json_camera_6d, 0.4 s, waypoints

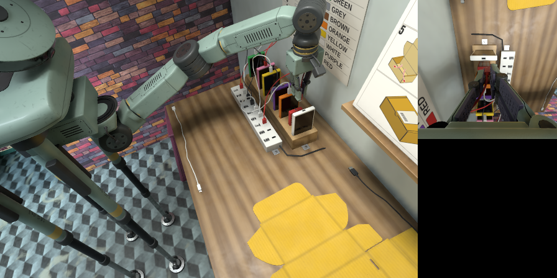R 282 -147 802, 18 61 77, -94 34 -5, 11. Base. Camera 798, -20 -63 -75
{"arm": {"position": [0.282, -0.147, 0.802], "rotation": [0.291, 0.719, -0.631, -0.940, 0.338, -0.049], "gripper": 0.011}, "base": [0.000, 0.000, 0.000]}

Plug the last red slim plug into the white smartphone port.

{"arm": {"position": [0.296, -0.130, 0.815], "rotation": [0.296, 0.719, -0.629, -0.935, 0.351, -0.038], "gripper": 0.002}, "base": [0.000, 0.000, 0.000]}
